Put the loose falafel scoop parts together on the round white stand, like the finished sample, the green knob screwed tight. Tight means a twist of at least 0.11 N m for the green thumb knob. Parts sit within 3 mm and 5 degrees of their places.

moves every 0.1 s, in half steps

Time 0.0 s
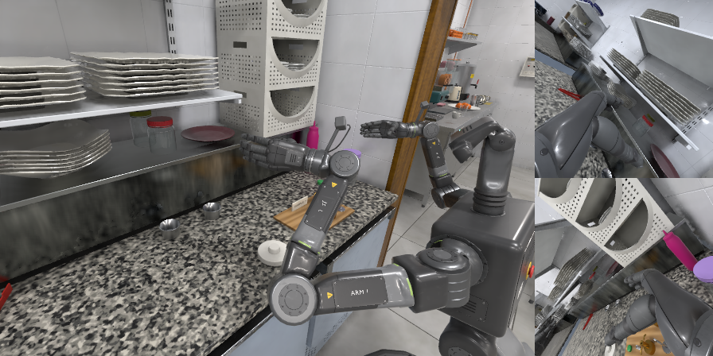C525 R606569520419507442442502582096t515488623i521606624m504606625r487607622l472604602e693635510 L495554429449503586585518550096t515512623i521394624m504394625r487393622l472396602e511613355

R502498499 L502498499
R502492496 L502492496e501504509
R504480495e516476495 L504480495501500502500e503510528
R506464494501500502500e525456492 L506464494e509506541
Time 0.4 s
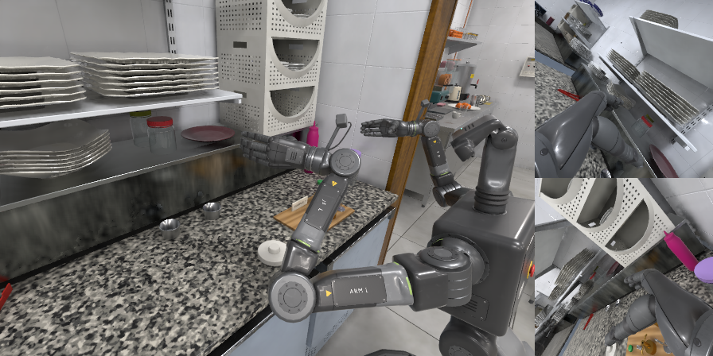C525 R606567520419507442442501582096t515488623i521606624m504606625r487607622l472604602e694633510 L495552429449503586585518550096t515512623i521394624m504394625r487393622l472396602e511614357

R507452496e526442489 L506452494e515498547
R504442495e520432490 L504440495e520486551
R502440496e514432492 L502442496e522480548
R499444498e511436491 L499446498e521478541
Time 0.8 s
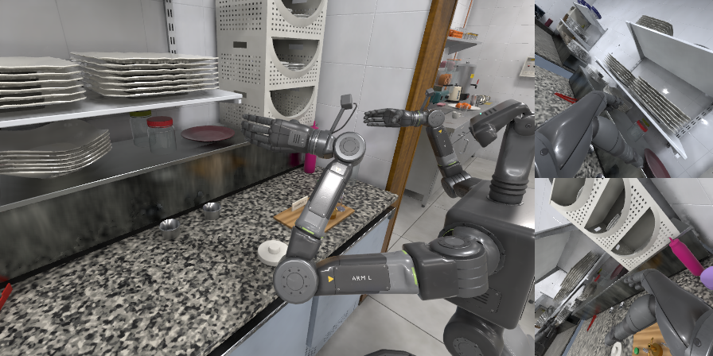C525 R607555519419507442442501582096t515488623i521606624m504606625r487607622l472604602e698621508 L496540428449503586585518550096t515512623i521394624m504394625r487393622l472396602e515611367

R500452500e509444492 L500452500e522478531
R500458500e510450489 L500458500e521478522
R500454500e508448490 L502454499e523474526
R501454497e508446490 L501454497e523474526
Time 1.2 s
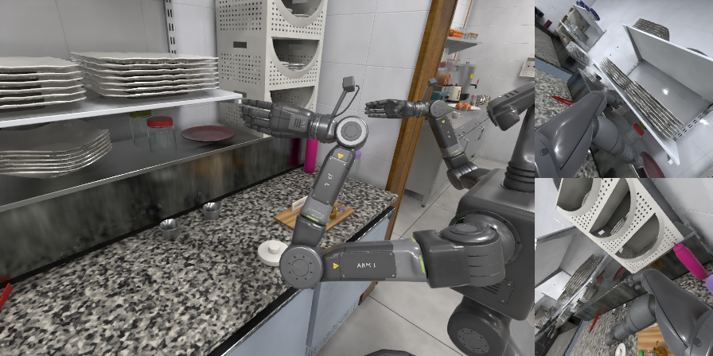C525 R606546520419507442442501582096t515488623i521606624m504606625r487607622l472604602e700610506 L496531428449503586585518550096t515512623i521394624m504394625r487393622l472396602e519606372

R502454499e508448490 L500454500e523474526
R500458500e508448490 L500456500e524474528
R498456501e507446493 L498456501e527474533
R499454498e507446493 L497456499e528474539
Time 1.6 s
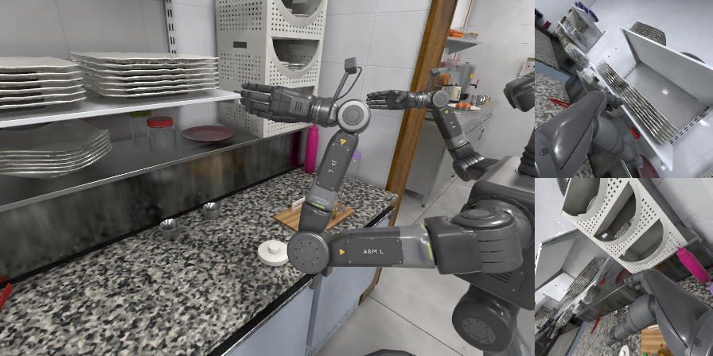C525 R606538520419507442442501582096t515488623i521606624m504606625r487607622l472604602e702599505 L495523429449503586585518550096t515512623i521394624m504394625r487393622l472396602e524601378

R500456500e507450493 L500458500e532476544
R499466498e509456492 L500466500e536484544
R499478498e511464491 L500478500e539494542
R499492498499500498500 L499494498499500498500e531504535
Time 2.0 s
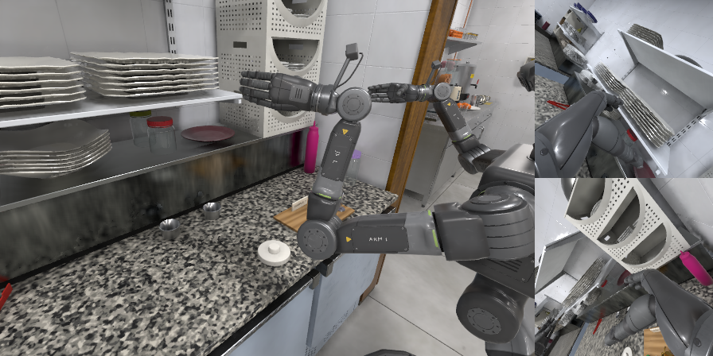C525 R606532520419507442442501582096t515488623i521606624m504606625r487607622l472604602e704590503 L495517429449503586585518550096t515512623i521394624m504394625r487393622l472396602e531598386

hold
hold
L500494496
hold
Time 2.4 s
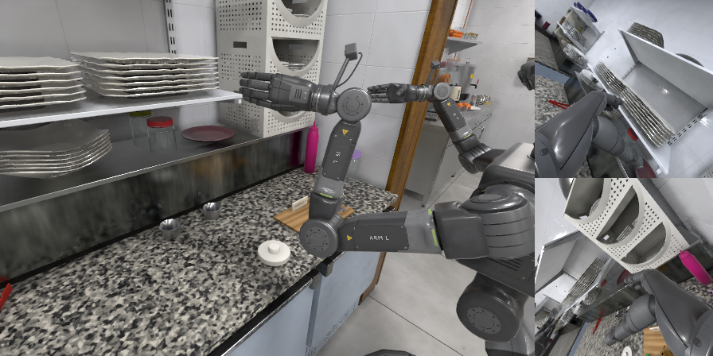C525 R606533520419507442442502581096t515488623i521606624m504606625r487607622l472604602e704590503 L495517429449504586585518550096t515512623i521394624m504394625r487393622l472396602e533598389

hold
Li499500500m500504500
Li498500500m500524497r500516501l500505502
Li496500500m501550480r500543492l502529507
Li495500500m502554456r502561465l506557491
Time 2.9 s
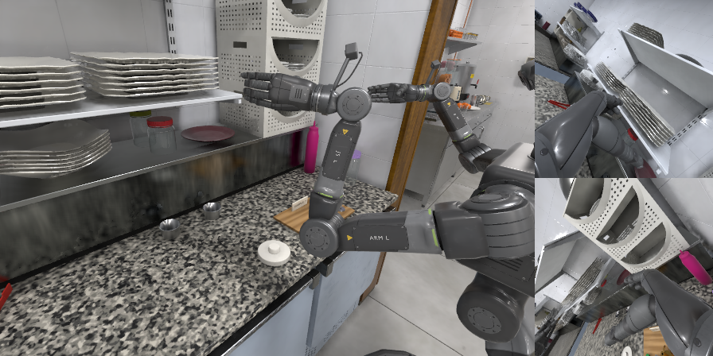C525 R606533520419507442442502582096t515488623i521606624m504606625r487607622l472604602e704590503 L495517429449504586585518550089t515512623i519395624m504423620r487414622l472406607e533598389

Lm502533457r503546448l507557463
Lm501511475l504531455
Lm500502493l500507469
Lm500501495l500500490
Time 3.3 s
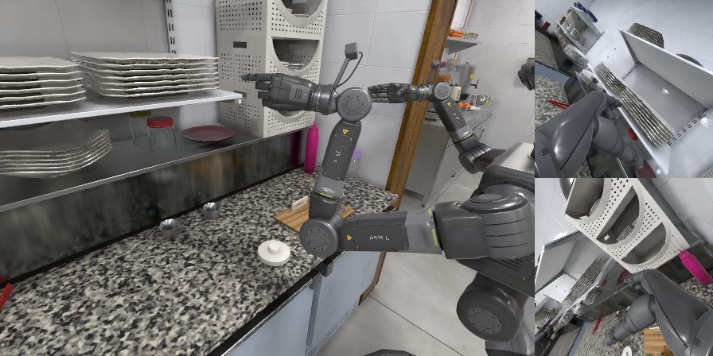C525 R606533520419507442442502582096t515488623i521606624m504606625r487607622l472604602e704590503 L495517429449504586585518550071t515512623i515396624m506456578r490460570l478461564e533598389

L501498497t500499501i500502501r500500496l501500495
L510508505498502501500t500493501i500507501
L522520517495504499500t500488502i500512501
L537536529489506497500t500486501i500512500
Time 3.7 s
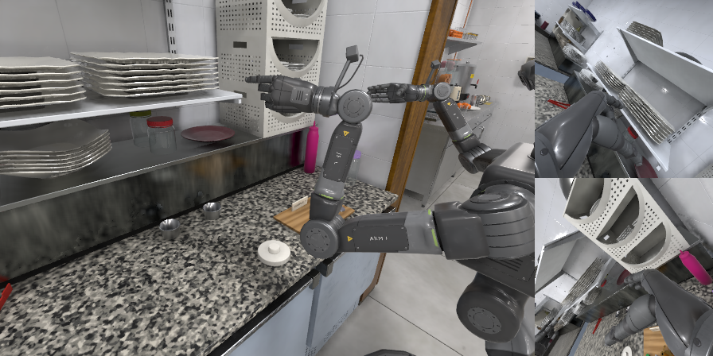C525 R606533520419507442442502582096t515488623i521606624m504606625r487607622l472604602e704590503 L497519431450505586586519548061t515507624i515405626m506457574r490460567l479461560e533599389

L547546539486510497500i500511500
L559558551482512497500i500511500
L569566559477516497500t500496499i500511500e522530510
L574574563472518496500t500491500i500511500e522528510
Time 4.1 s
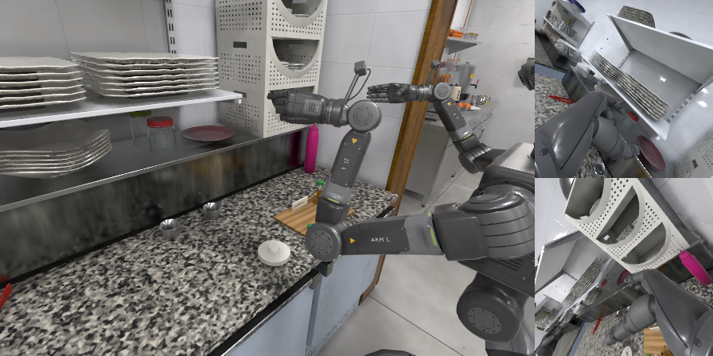C525 R606533520419507442442502582096t515488623i521606624m504606625r487607622l472604602e704590503 L508531441457517589589522539043t515496625i515419626m506457574r490460567l479461559e538605392

L576576566471520494500t500489500i500512500e526526512
L576576566471520494500t500490500i500512500e529522517
L577576568469522495500t500491500i500506500e529520520
L575576569468522494500t500490500i500505500e515510512
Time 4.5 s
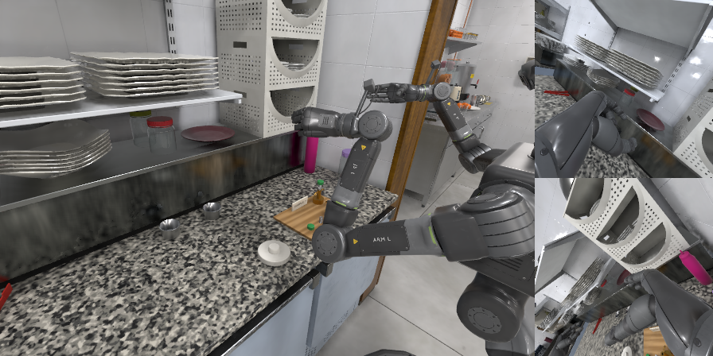C525 R606533520419507442442502581096t515488623i521606624m504606625r487607622l472604602e704590503 L524548455470536588594526521024t515483625i515433626m506457574r490460567l479461559e543610395

L574576567468522494500t500489500e505500509
L574576567468522494500t500498499i500505499e500492507
L574576567466522495500t500489497i501513496m500500498r500499498l500499499e500490512
L575576569466524495500t500496500i499500500m500500501r500500499l500499500e497478514
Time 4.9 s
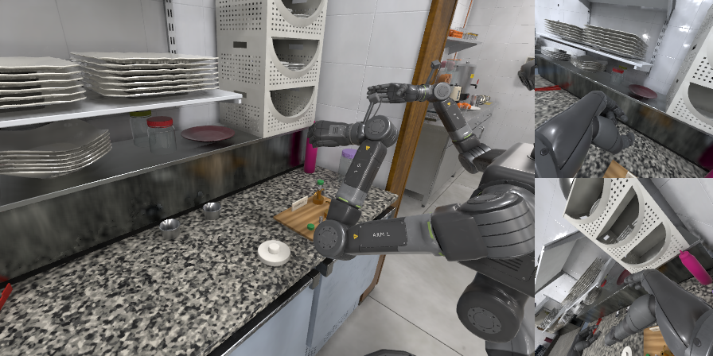C525 R606533520419507442442502582096t515488623i521606624m504606625r487607622l472604602e704590503 L539564470484556581597524502011t515474624i516440624m506457574r490460566l479461559e544609397

L576578571468524494500t500494499i500504499m500499500r500500499e491470515
L575576569468522494500t501488497i502510497m500500498r500500498l500500498e485458518
L575576569468522494500t500501501i500496501m500500501r500500501l500501501e488452526
L576576571468522494500m500500501e491442531
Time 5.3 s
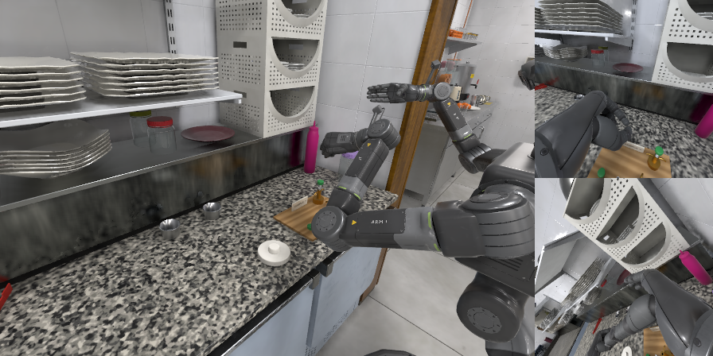C525 R606532520419507442442502582096t515488623i521606624m504606625r487607622l472604602e704589503 L555581484498574568597519482000t516464622i517446623m506456573r490460565l479461558e542602401

L574578572468522494500t499507502i498490502e494434536
L571580569471520494500e505444539
L567586564473520493500e529476543
L560592557475518494500e541504540
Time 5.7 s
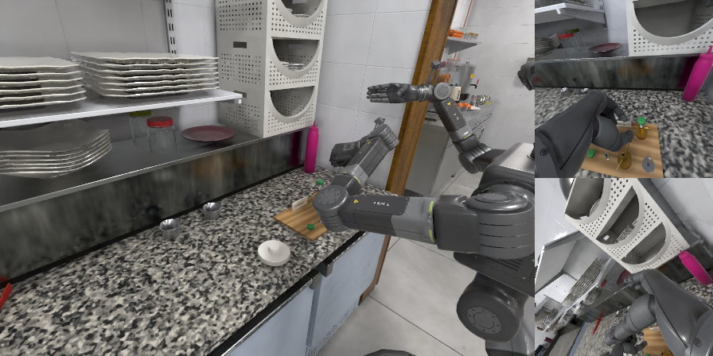C525 R606533521419507442442502582096t515488623i521606624m504606625r487607622l472604602e704590503 L570599498509586550594510466009t515470624i515436625m506456574r490460566l479461560e544593408

L551594546476518496500
L536588532481514495500
R500496496 L522578521485512495500
L511562510491508496500
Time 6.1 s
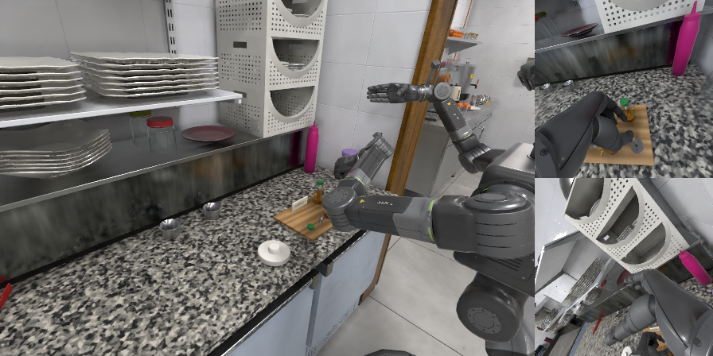C525 R606533521419507442442502582096t515488623i521606624m504606625r487607622l472604602e704590503 L578617505516592536590502456009t515471624i515436625m506456574r490460566l479461560e551597413

L504546502
L502526499
hold
hold
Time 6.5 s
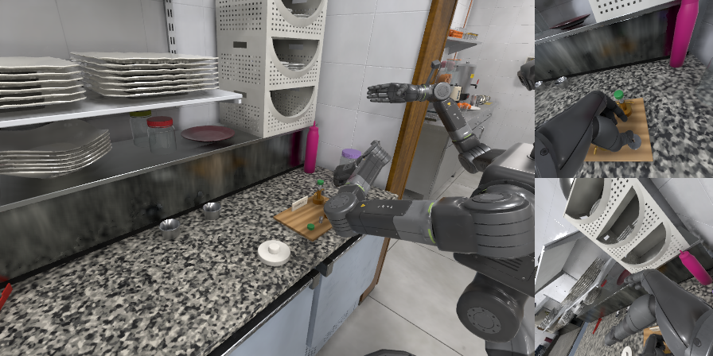C525 R606532520419507442442502581096t515488623i521606624m504606625r487607622l472604602e704590503 L579624506517593534589500455009t515471624i515436625m506456574r490460566l479461560e552600412

hold
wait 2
L500494496
hold
hold
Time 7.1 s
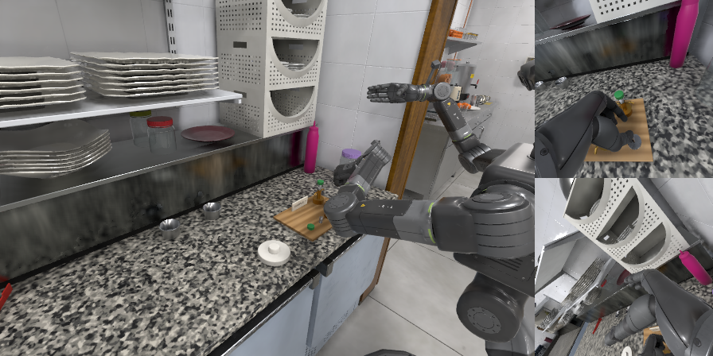C525 R606533520419507442442502582096t515488623i521606624m504606625r487607622l472604602e704590503 L579623505517593534589500455009t515471624i515436625m506456574r490460566l479461560e552600412

hold
L497478495498500501500
L491460489e491476505
L475452471499500503500e473474491
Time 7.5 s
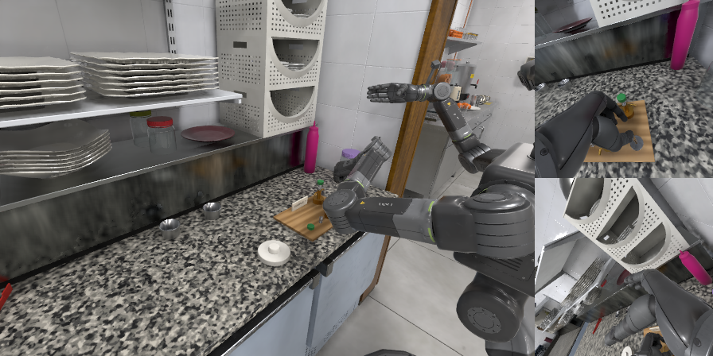C525 R606532521419507442442502582096t515488623i521606624m504606625r487607622l472604602e704589503 L578619504517593533589500455009t515471624i515436625m506456574r490460566l479461560e551598413

L453460449499498505500e456482471
L428466429496498509500e444488450
L413470415495498510500e437488435
L402470405494498513500e431488422
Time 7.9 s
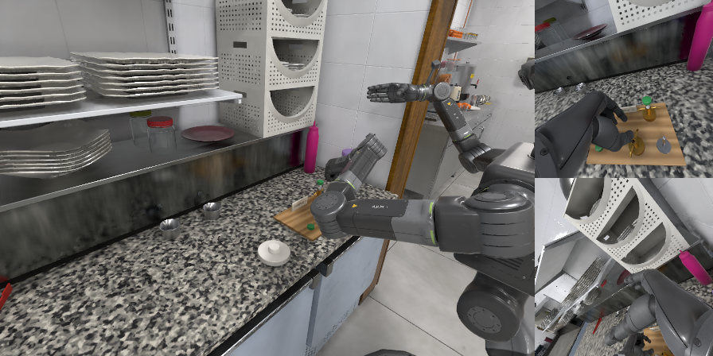C525 R606532520419507442442502581096t515488623i521606624m504606625r487607622l472604602e704589503 L563612490510594531590505456009t515471624i515436625m506456574r490460566l479461560e541595403

L399472400494496513500e432486412
L398470398493496516500e435482406
L398470398493496516500e444478401
L397472397493496516500e450476395
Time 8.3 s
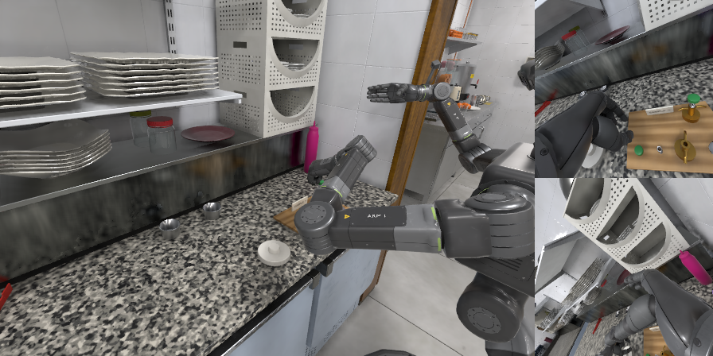C525 R606532520419507442442502582096t515488623i521606624m504606625r487607622l472604602e704590503 L542607470499596528590513458009t515471624i515436625m506456574r490460566l479461560e528592385

L398472398493496516500e457474391
L398472398493496516500e464472388
L395470398493496516500e473470383
L395472398492496514500e484470381
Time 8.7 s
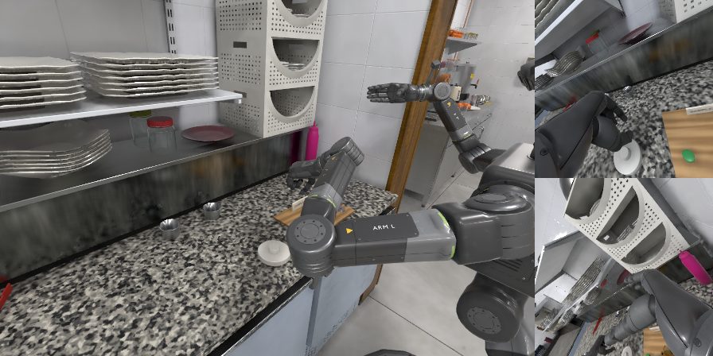C525 R606532520419507442442502582096t515488623i521606624m504606625r487607622l472604602e704590503 L521602450488596523589521460009t515471624i515436625m506456574r490460566l479461560e520586362

L397472397493496516500e494466382
L398472398493498516500
L399472400493498516500
L400472402494496513500
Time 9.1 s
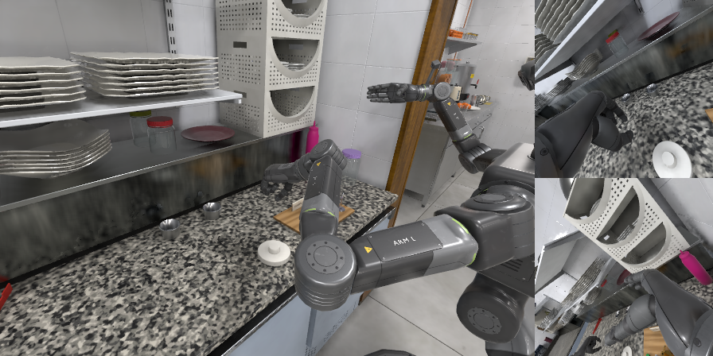C525 R606532520419507442442502582096t515488623i521606624m504606625r487607622l472604602e704590503 L500596430478596518587528460009t515471624i515436625m506456574r490460566l479461560e521580338

L405474406494496513500
L415476414496496512500
L426480425496498509500
L443484441498498508500
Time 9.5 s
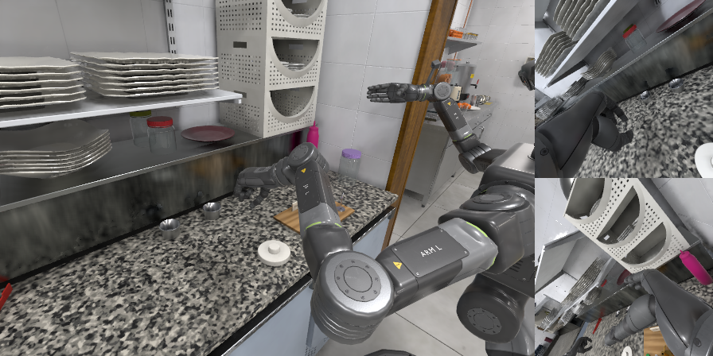C525 R606532520419507442442502581096t515488623i521606624m504606625r487607622l472604602e704590503 L483592413471594515586533461009t515471624i515436625m506456574r490460566l479461560e525574321

L454486455
L474490473
L491494489498500501500
hold
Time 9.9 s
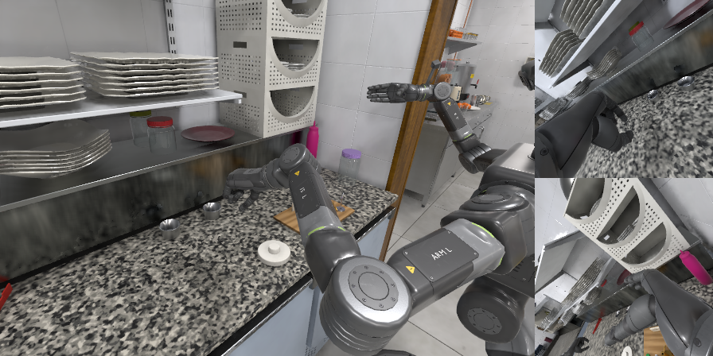C525 R606532520419507442442502582096t515488623i521606624m504606625r487607622l472604602e704590503 L478591408469594514585534461009t515471624i515436625m506456574r490460566l479461560e528572315

L501498502
hold
B500502500
B500509501
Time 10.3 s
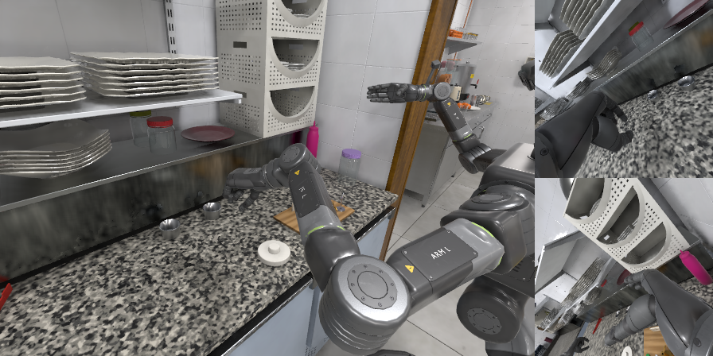C525 R606532520419507442442502581096t515488623i521606624m504606625r487607622l472604602e704590503 L478591409469594514585534461009t515471624i515436625m506456574r490460566l479461560e527572316

B500519502
B500528503
B500537504
B500545505
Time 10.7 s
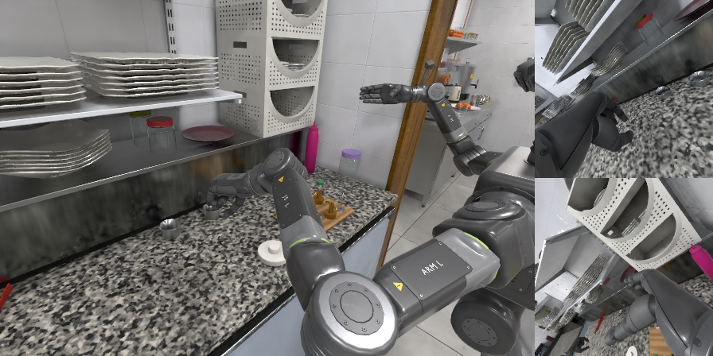C525 R594532511419507441441502581096t515488623i521606624m504606625r487607622l472604602e694589496 L467591398468594513586534462009t515471624i515436625m506456574r490460566l479461560e519572307

B500551506
B499556507
B499559507
B500562507
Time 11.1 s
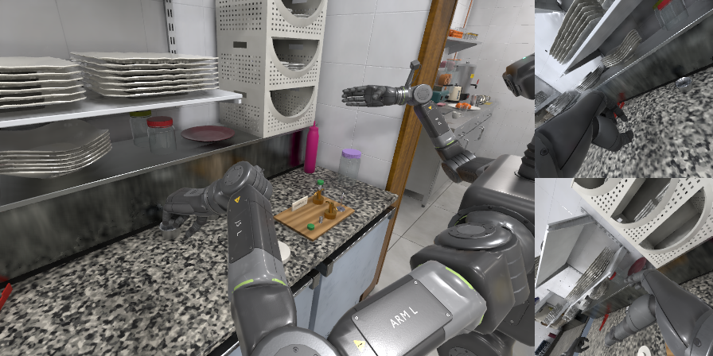C525 R572532493421507440440502580096t515488623i521606624m504606625r487607622l472604602e674590481 L448591378468594513587534463009t515471624i515436625m506456574r490460566l479461560e503572289

B500562507
B499561507
B499558506
B500554506
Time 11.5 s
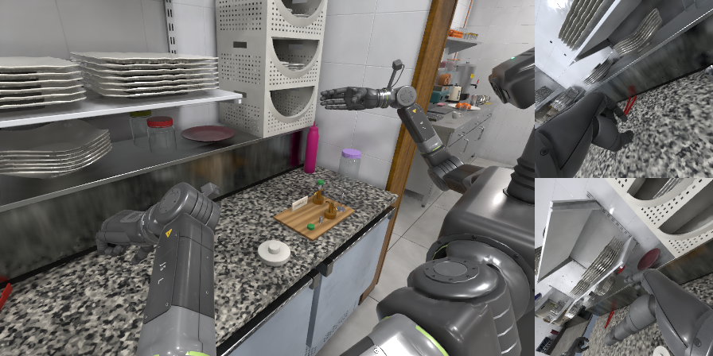C525 R550532474422507438438502578096t515488623i521606624m504606625r487607622l472604602e652590464 L428591356468594512587534465009t515471624i515436625m506456574r490460566l479461560e485572268

B500549505
B500541505
B500534504
B500524503
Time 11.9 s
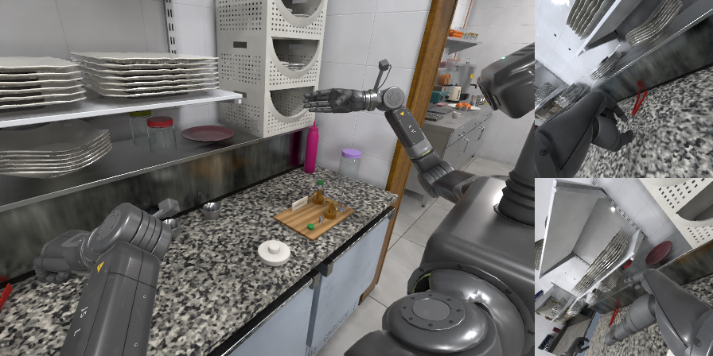C525 R536532461423508437437502578096t515488623i521606624m504606625r487607622l472604602e636590452 L416591342468594512588534466009t515471624i515436625m506456574r490460566l479461560e472572254

B500515501
hold
hold
hold
